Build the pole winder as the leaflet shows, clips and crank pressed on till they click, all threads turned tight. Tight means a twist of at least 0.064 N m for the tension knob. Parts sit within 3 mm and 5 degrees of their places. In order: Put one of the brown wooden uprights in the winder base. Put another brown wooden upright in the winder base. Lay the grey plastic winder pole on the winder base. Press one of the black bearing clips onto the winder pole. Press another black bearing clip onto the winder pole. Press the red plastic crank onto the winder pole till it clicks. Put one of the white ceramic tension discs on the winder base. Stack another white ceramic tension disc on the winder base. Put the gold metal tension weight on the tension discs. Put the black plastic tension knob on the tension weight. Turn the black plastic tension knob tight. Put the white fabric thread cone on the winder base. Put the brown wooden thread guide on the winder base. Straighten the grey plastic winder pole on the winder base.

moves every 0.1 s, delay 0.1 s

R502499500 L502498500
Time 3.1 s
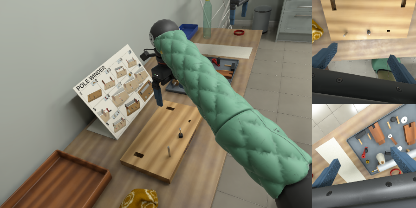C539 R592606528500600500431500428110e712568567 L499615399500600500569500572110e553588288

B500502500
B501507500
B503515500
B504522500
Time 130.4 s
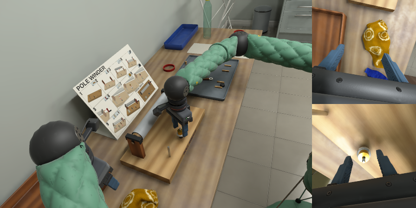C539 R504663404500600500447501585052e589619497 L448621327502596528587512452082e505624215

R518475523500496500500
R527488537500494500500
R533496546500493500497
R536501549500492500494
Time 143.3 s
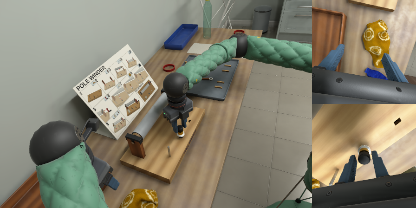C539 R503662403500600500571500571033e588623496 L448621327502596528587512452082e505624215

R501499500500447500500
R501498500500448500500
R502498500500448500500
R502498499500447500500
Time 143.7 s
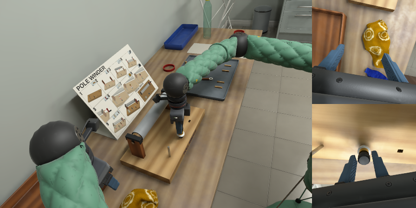C539 R503662404501600500500500600033e588622496 L448621327502596528587512452082e505624215

R501499500500448500500
R501499500499448500500
R501499500499448500500
R502498500500447500500
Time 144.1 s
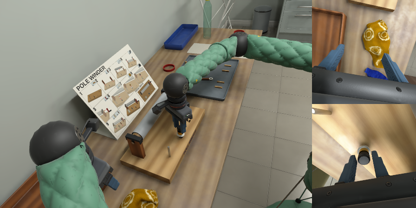C539 R503662403501600500429501571033e588622496 L448621327502596528587512452082e505624215

R502498500500447500500
R501498500500447500500
R501499500500447500500
R501499500500447500500
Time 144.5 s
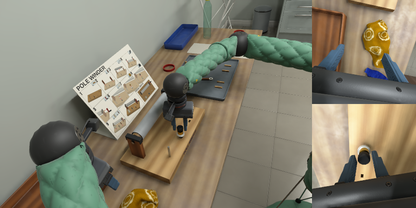C539 R503662403500600501400500500033e588621496 L448621327502596528587512452082e505624215

R502498500500447500500
R502498500500448500500
R501498500500447500500
R501499500499447500500
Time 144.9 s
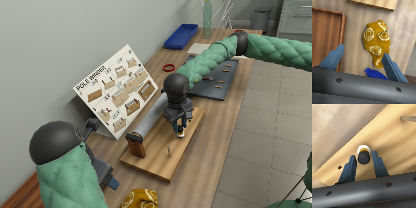C539 R503662403500600501430501429033e588621496 L448621327502596528587512452082e505624215

R501499500499451500500
R502499500500469500500
R502498500
hold
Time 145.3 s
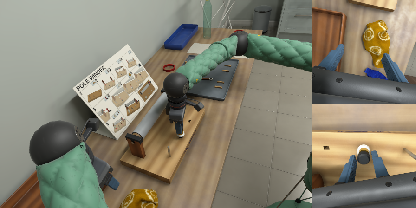C539 R503662403500600500479500402033e588621496 L448621327502596528587512452082e505624215

R501498500500500500467
hold
hold
hold
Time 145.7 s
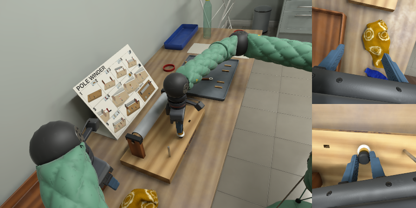C539 R503662403500600500479500402024e588621496 L448621327502596528587512452082e505624215

R501499500500504501500
R501499500500522501500e497507497
R501499500500541500500
R501499500500550500500
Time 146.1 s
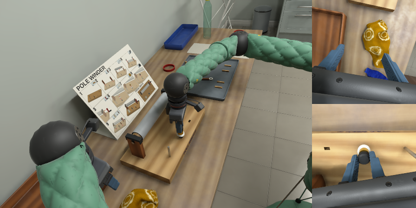C539 R503662404500600500458500409024e588622496 L448621327502596528587512452082e505624215

R501499500500553500500
R501499500500552500500
R501499500500552500500
R501499500500553500500
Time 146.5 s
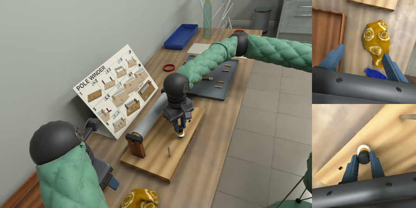C539 R503662404500600500407500464024e588622496 L448620327502596528587512452082e505624215

R501499500500553500500
R501499500500553500500e497506496
R501499500500553500500 Le499496501
R501499499500553501500
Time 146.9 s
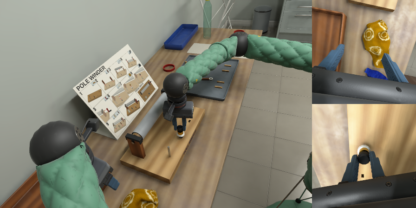C539 R503662404501600500405501531024e588622496 L448621327502596528587512452082e505624215

R501499500500553500500
R501499500500552500500
R501499500500552500500
R501499500500552500500
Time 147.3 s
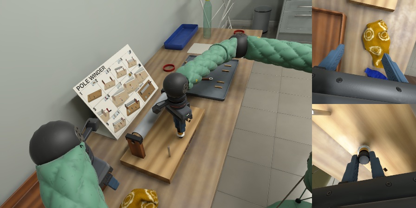C539 R503662403501600500463501593024e588624496 L448620327502596528587512452082e505624215

R501499500501553500500
R501499500501553500500
R501499500500553500500
R501499500500553500500
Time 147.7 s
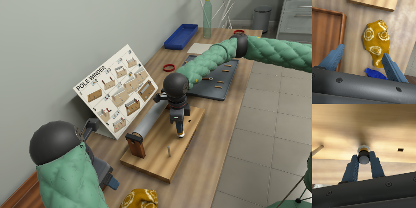C539 R503662403501600499540500592024e588624496 L448621327502596528587512452082e505624215

R501499500501552500500
R501499500501553500500
R501499500500552500500
R501499500500553500500
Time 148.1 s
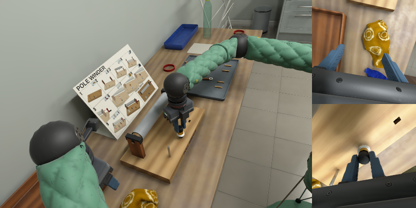C539 R503662403500600499593500537024e588624496 L448621327502596528587512452082e505624215

R501499500500550500500
R501499500500530500500
R501499500500511500500
hold
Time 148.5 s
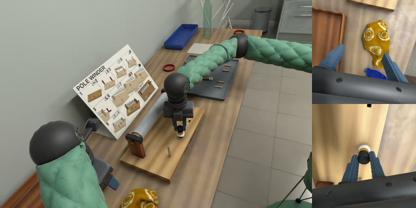C539 R503662403500600500598500481024e588624496 L448621327502596528587512452082e505624215

hold
R501499500500500500510
R501499500500496500509
R501499500500478500500
R501498500500459500500
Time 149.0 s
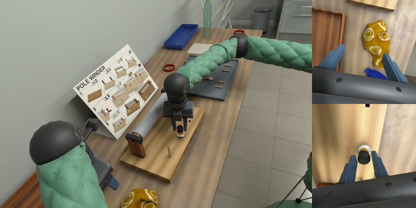C539 R503662403500600500599500487034e588624496 L448621327502596528587512452082e505624215

R502498500500449500500
R502498500500447500500
R501498500500447500500
R501498500500448501500
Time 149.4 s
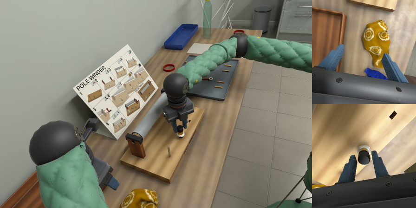C539 R503662403501600500582500558033e588623496 L448621327502596528587512452082e505624215

R502499500500448501500
R502499500500448500500
R501498500500447500500
R501498500500447500500
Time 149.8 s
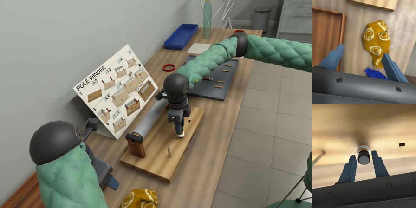C539 R503662403500600500517500598033e588622496 L448621327502596528587512452082e505624215

R501499500500447500500
R502499500500446500500e497505497
R502498500500447500500 Le499497500
R501498500500447500500
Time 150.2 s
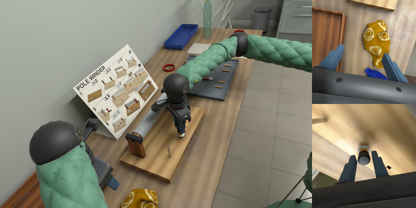C539 R503662403500600500443500582033e588622496 L448621327502596528587512452082e505624215

R501497500500447500500
R502501500500447500500
R501499500500448500500
R501498500500448500500
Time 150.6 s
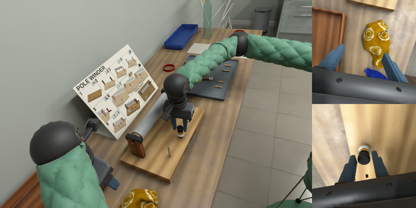C539 R503662403500600501402500517033e588621496 L448621327502596528587512452082e505623215

R502498500500447500500e497505497
R502498500500447500500
R501499500500447500500
R501498500500447500500
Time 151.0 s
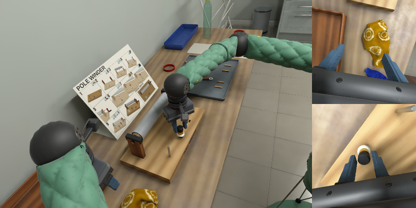C539 R503662403500600500418500443033e588622496 L448621327502596528587512452082e505624215

R502499500500446500500
R501498500500451500500
R501498500500470500500
R501498500500489500500
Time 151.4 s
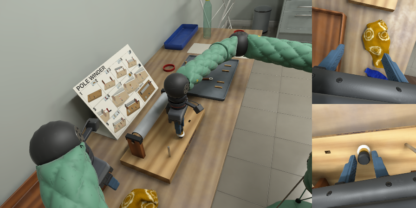C539 R503662403500600500477500403033e588621496 L448620327502596528587512452082e505624215

R502499500
R502499500500500500467
hold
R501498500
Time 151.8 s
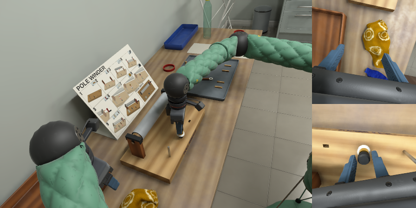C539 R503662403500600500481500402025e588621496 L448621327502596528587512452082e505624215

hold
R501498500500504500500
R501498500500522500500
R501498500500541500500
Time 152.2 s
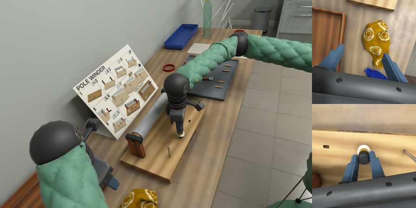C539 R503662403500600500475500403024e588622496 L448621327502596528587512452082e505624215

R501498500500551500500
R501498500500551500500
R501498500500553500500
R501498500500552500500e496505495 Le499498502
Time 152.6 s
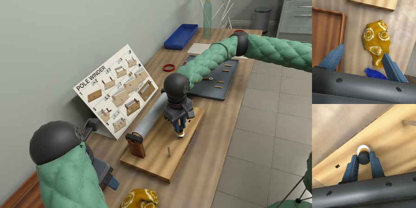C539 R503662403500600500412500453024e588621496 L448621327502596528587512452082e505624215

R501498500500553500500
R501498500500553500500
R501498500500553500500
R501498500500552500500
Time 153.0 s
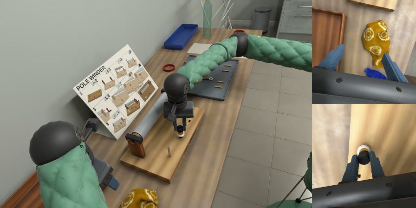C539 R503662404500600500404500529024e588622496 L448621327502596528587512452082e505624215

R501498500500553500500
R501498500500552500500
R501498500500552500500
R501499500500552500500
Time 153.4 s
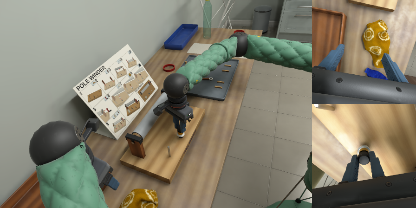C539 R503662403500600500453500588024e588622496 L448621327502596528587512452082e505624215

R501499500500553500500
R501499500500552500500
R501499500500552500500
R501499500500552501500e498507498
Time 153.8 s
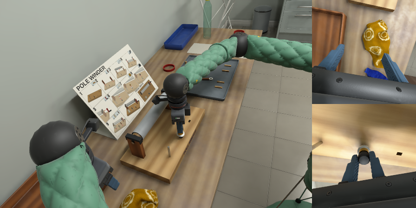C539 R503662403501600500529500596024e588622496 L448621327502596528587512452082e505624215

R501499500500552501500 Le499498500
R501499500500552500500
R501499500500553500500
R501499500500553500500e496508495
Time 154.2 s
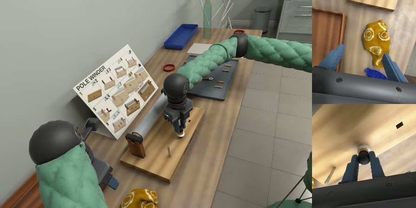C539 R503662403500600500588500548024e588623496 L448621327502596528587512452082e505624215

R501499500500552500500
R501499500500549500500
R501499500500531500500
hold
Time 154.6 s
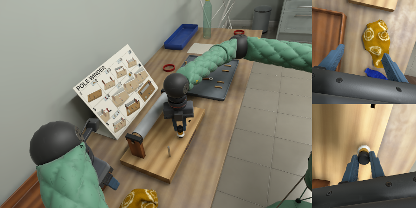C539 R503662403500600500599500484024e588625496 L448621327502596528587512452082e505623215

hold
hold
R501498500500500500510
R501498500500496500509
R501498500500477501500
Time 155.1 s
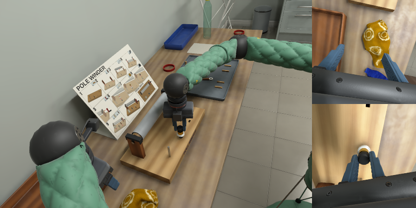C539 R503662403500600500599500485034e588625496 L448621327502596528587512452082e505623215

R501499500500458501500
R502499500500449500500
R502498500500448500500
R502498500500448500500
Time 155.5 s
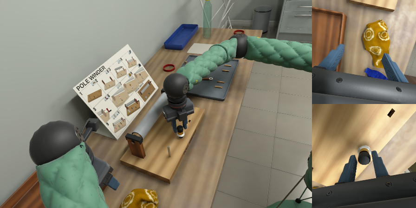C539 R503662403500600500586500551033e588624496 L448621327502596528587512452082e505623215

R501498500500448500500
R501498500500447500500
R501498500500447501500
R501499500500447501500
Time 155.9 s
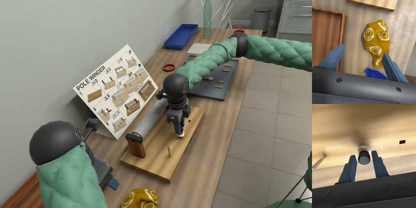C539 R503662403500600500525500597033e588622496 L448621327502596528587512452082e505623215

R502499500500447500500
R502498500500447500500
R501498500500447500500
R501498500500448500500
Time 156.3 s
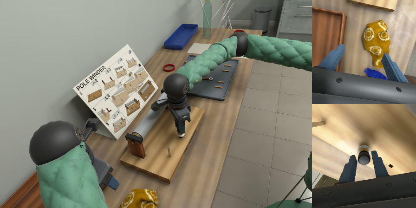C539 R503662403500600500449500586033e588621496 L448621327502596528587512452082e505623215

R501499500500447500500
R502499500500447500500
R502499500500447500500
R501498500500447500500
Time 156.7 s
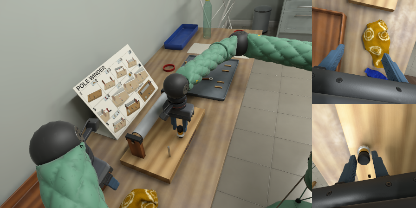C539 R503662403500600500403500525033e588621496 L448621327502596528587512452082e505623215

R501498500500447500500e498505498
R502498500500447500500
R502499500500447500500
R501498500500448500500
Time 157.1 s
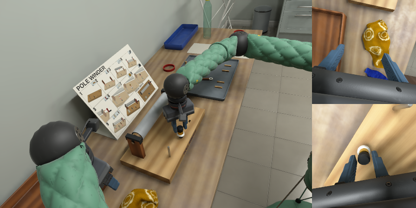C539 R503662403500600500414500448033e588621496 L448620327502596528587512452082e505623215

R501499500500448500500
R501499500500447500500
R501499500500452500500
R501498500500470500500
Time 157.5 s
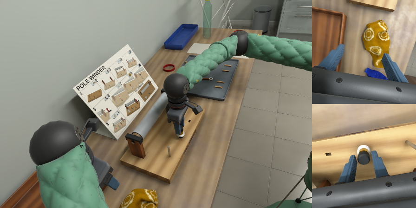C539 R503662403500600500474500403033e588620496 L448621327502596528587512452082e505623215

R502498500
R502498500500498500500
R501499500500500500467
R501499500
hold
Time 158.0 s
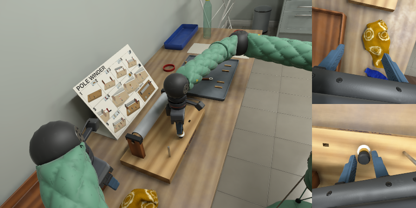C539 R503662403500600500483500401033e588620496 L448621327502596528587512452082e505623215

R502498500
hold
hold
R502498500500504500500
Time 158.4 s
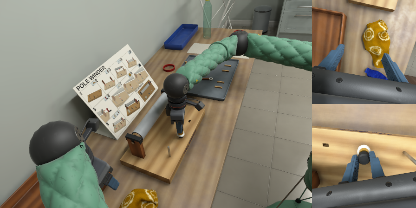C539 R503662403500600500483500401024e588620496 L448621327502596528587512452082e505623215

R502498500500522500500
R502498500500541500500
R502498500500550500500
R502498500500552500500
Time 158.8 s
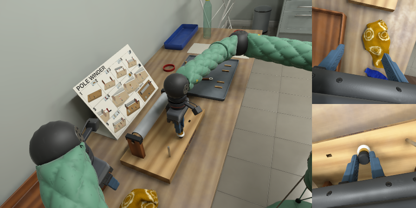C539 R503662404500600500437500422024e588620496 L448621327502596528587512452082e505623215

R501498500500551500500
R501498500500553500500
R501498499500554500500e497507497
R501498499500552500500 Le499496501
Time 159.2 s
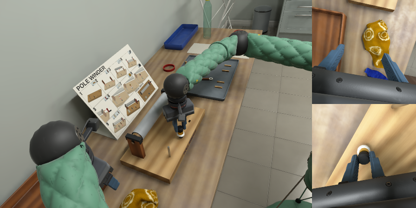C539 R503662404500600500402500480024e588620496 L448620327502596528587512452082e505623215

R501498499500551500500
R501498499500553500500e498506498
R501498499500552500500
R501498500500552500500
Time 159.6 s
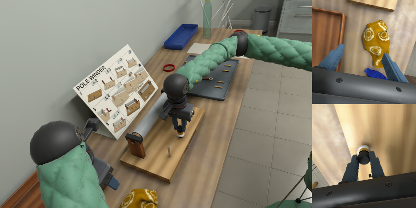C539 R503663404501600500416500554024e588621496 L448621327502596528587512452082e505623215

R501498499500553501500
R500498500500552501500
R500498500500553501500
R500498500500553501500e496507495
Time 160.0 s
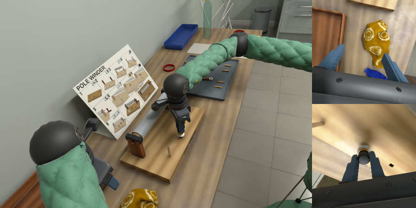C539 R504663403501600500487500599024e588622496 L448620327502596528587512452082e505624215

R500498500500553501500
R500498500500552501500
R500498500500552500500
R500498500500552500500
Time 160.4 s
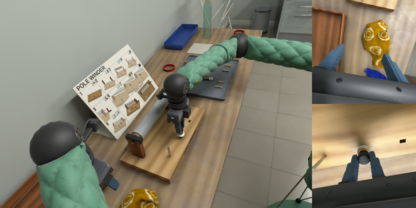C539 R504663403501600500562500579024e588624496 L448621327502596528587512452082e505623215

R500498500500552501500
R500498500500552501500
R500498501500553500500
R501498501500548500500
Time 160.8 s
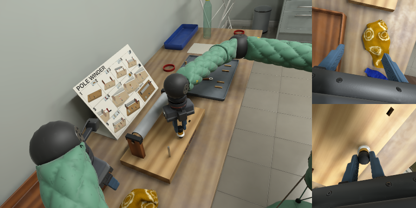C539 R503663403500600499597500523024e588624496 L448621327502596528587512452082e505622215

R501498501501532500500
hold
hold
hold
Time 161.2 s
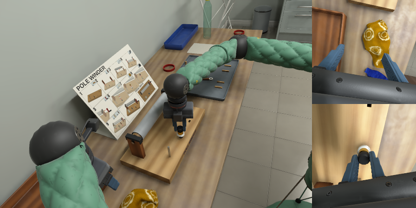C539 R503663403500600500599500485024e588625496 L448621327502596528587512452082e505622215

R501498501500500500530
hold
hold
hold
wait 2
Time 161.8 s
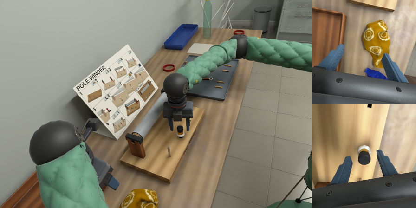C539 R503663404500600500599500485054e588625496 L448621327502596528587512452082e505622215

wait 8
R502490500
R503481502
R505475512e504483505
R509474525e514469514 Le498499501
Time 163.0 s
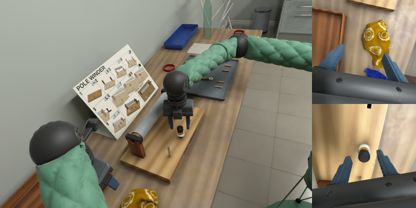C539 R504658404500600500599500485054e589620497 L448621327502596528587512452082e505623215

R513479542500501501500e526473524
R517488554
R519494558500501500500
R519495560500501499503
